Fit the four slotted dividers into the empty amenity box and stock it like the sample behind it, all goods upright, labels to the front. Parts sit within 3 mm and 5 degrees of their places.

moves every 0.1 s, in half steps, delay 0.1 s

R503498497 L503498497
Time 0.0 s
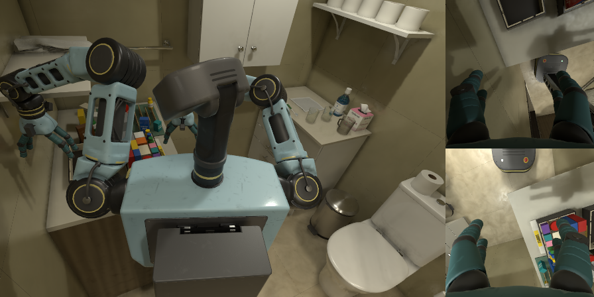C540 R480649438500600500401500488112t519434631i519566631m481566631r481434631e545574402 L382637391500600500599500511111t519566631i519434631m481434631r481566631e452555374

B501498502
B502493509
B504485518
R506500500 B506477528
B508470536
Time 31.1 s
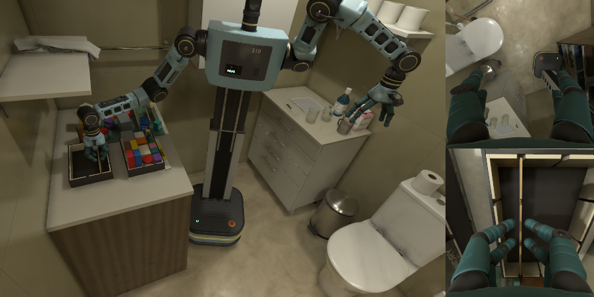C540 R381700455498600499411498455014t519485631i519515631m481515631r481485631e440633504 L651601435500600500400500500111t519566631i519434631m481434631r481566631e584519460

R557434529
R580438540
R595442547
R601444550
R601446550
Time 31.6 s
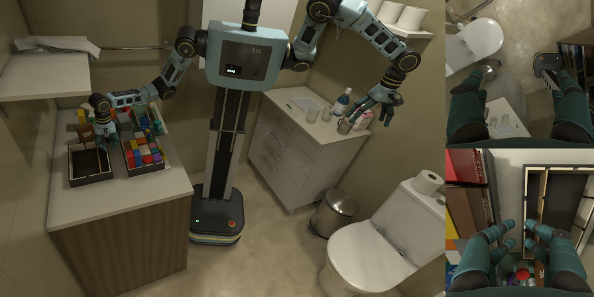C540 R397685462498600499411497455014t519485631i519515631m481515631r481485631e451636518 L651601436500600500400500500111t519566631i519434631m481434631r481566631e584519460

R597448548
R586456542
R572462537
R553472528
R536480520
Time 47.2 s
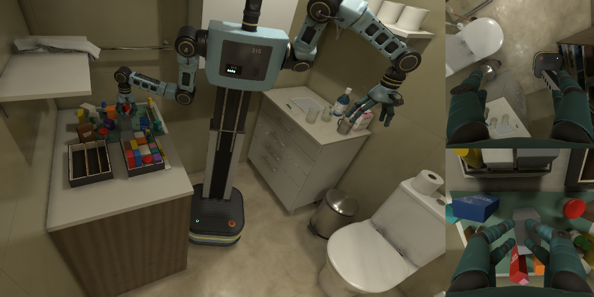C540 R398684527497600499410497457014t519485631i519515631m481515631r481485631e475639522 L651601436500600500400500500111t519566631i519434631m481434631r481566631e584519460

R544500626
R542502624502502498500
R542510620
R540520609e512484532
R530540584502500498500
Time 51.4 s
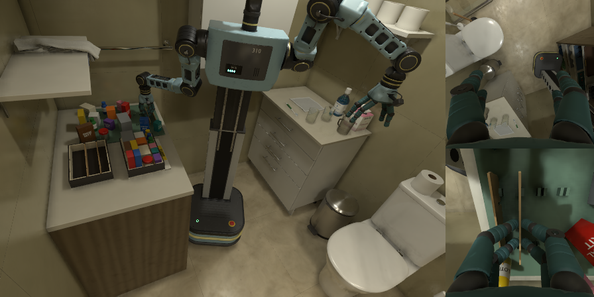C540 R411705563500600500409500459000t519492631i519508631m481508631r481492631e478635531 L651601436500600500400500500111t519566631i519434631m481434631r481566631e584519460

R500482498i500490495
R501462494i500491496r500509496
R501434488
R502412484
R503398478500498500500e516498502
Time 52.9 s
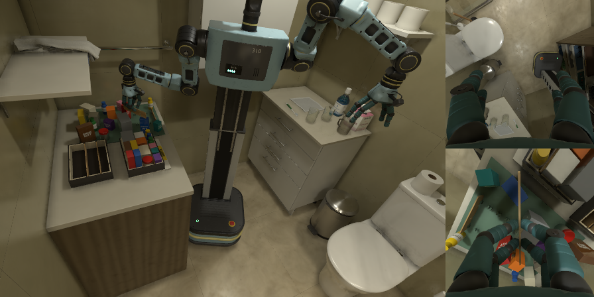C540 R401676521501600500462501407000t519493631i519507631m481507631r481493631e474636531 L651601436500600500400500500111t519566631i519434631m481434631r481566631e584519460

R461504373498450500500e437508470
R461504373498456500500e434508464
R461504373498460500500
R461502373498464502500
R461502373498464502500
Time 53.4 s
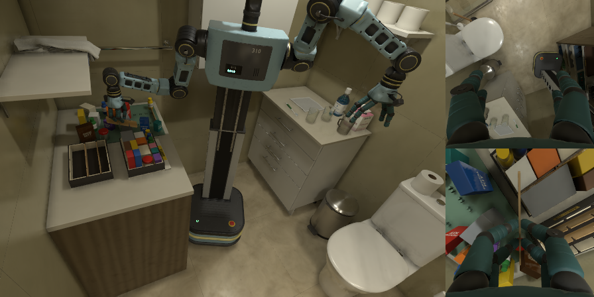C540 R392677493502600501495501400000t519493631i519507631m481507631r481493631e460637523 L651601436500600500400500500111t519566631i519434631m481434631r481566631e584519460

R461502373498464502500
R461504373498464500500
R461504373498464500500
R461504373498466502500
R462502375498466502500
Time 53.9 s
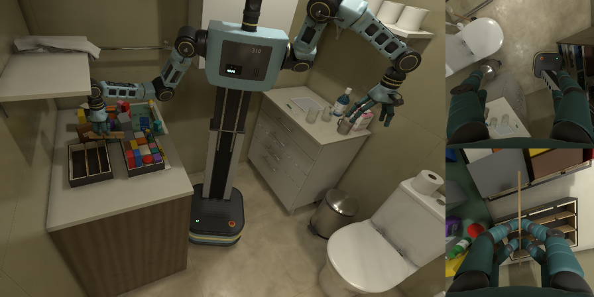C540 R384678468502600501519501402000t519493631i519507631m481507631r481493631e447635513 L651601435500600500400500500111t519566631i519434631m481434631r481566631e584519460

R462506377498466502500e442470413
R465520387498468502500
R469540400498474502500
R478558427498482502500
R486566450498488502500
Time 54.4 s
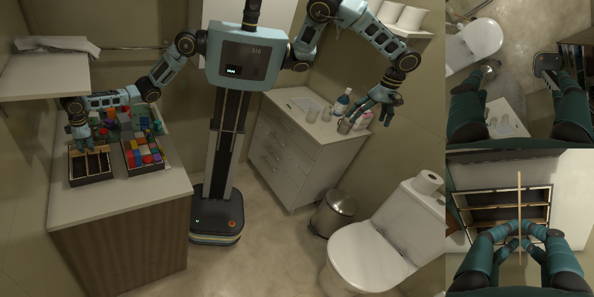C540 R376684441501600502542501409000t519493631i519507631m481507631r481493631e433627491 L651601435500600500400500500111t519566631i519434631m481434631r481566631e584519460

R493560473
R497546488
R502526496
hold
R504502502
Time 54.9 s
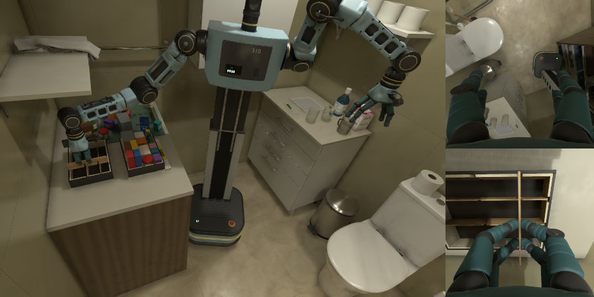C540 R375693438501600501544501410000t519493631i519507631m481507631r481493631e432626486 L651601436500600500400500500111t519566631i519434631m481434631r481566631e584519460

hold
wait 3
R504498502
hold
R504496502
hold
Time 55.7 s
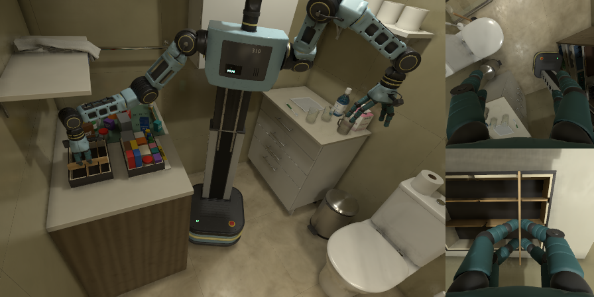C540 R375694438500600501544500410000t519493631i519507631m481507631r481493631e433626487 L651601435500600500400500500111t519566631i519434631m481434631r481566631e584519460

hold
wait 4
R502500502
R502504502
R502508502
R502512502500500502500
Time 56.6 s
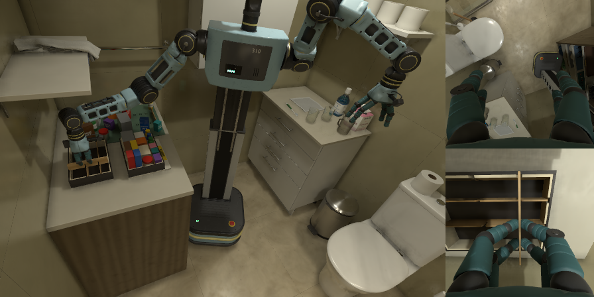C540 R375694438500600501544500410000t519493631i519507631m481507631r481493631e433626486 L651601435500600500400500500111t519566631i519434631m481434631r481566631e584519460

R502518502
R502524502
R502532502
R502538502
R502538502
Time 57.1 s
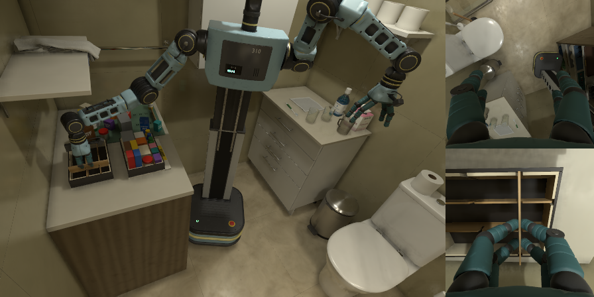C540 R375700438500600501544501410000t519493631i519507631m481507631r481493631e433625484 L651601436500600500400500500111t519566631i519434631m481434631r481566631e584519460

R502532502
R502518502
hold
R502500502
hold
hold
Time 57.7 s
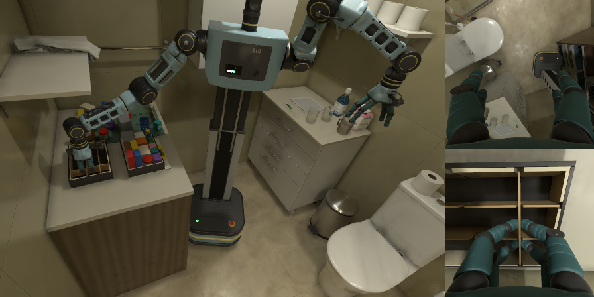C540 R375705438500600501544501410000t519493631i519507631m481507631r481493631e432625482 L651601436500600500400500500111t519566631i519434631m481434631r481566631e584519460

R502500502t500504498i500494497m500493497r500507497
Rt500501499i500498499m500498499r500502499
Rt500499500i500501500m500501500r500499500
R502496500t500497500i500503500m500503500r500497500
R502492500t500495500i500505500m500505500r500495500
R502482500t500493500i500507500m500507500r500493500
R502470502t500495500i500505500m500505500r500495500
R502456504
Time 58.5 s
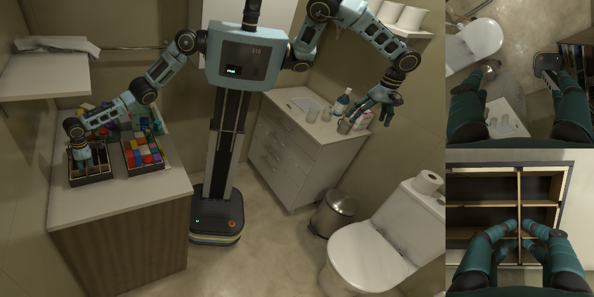C540 R375703438500600501544501410011t519486631i519513631m481513631r481487631e433625484 L651601435500600500400500500111t519566631i519434631m481434631r481566631e584519460

R502434504
R503414508500502498500
R511402529502510496500
R520404555505520495500e512518550
R532430588507532491500e523526559
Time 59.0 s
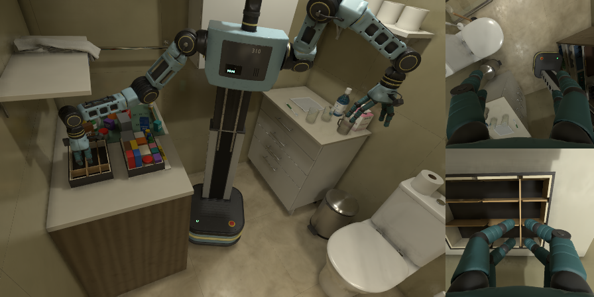C540 R376688440500600501542501409014t519485631i519515631m481515631r481485631e433628492 L651601435500600500400500500111t519566631i519434631m481434631r481566631e584519460

R539462613510540487500e533530564
R543486628510544485500e538528567
R545496634510546483500
R545498634508548483500
R545500634508548483500
